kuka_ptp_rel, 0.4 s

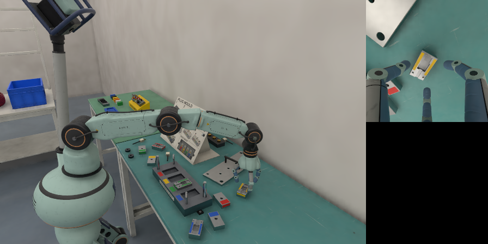R joints 30 70 30 4 74 30, 598 -352 59, 0 0 -100, 49 -87 0, 77, tips 0 -47 147, 40 23 146, -40 23 147. Torso joints 280. Base. Camera -96 -1035 765, 44 81 -39, 88 -48 -2

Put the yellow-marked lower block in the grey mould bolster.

PTP_REL {A1 -0.25, A2 0.89, A3 1.11, A4 -0.51, A5 -2.00, A6 -0.23}
GRIP(78.1)
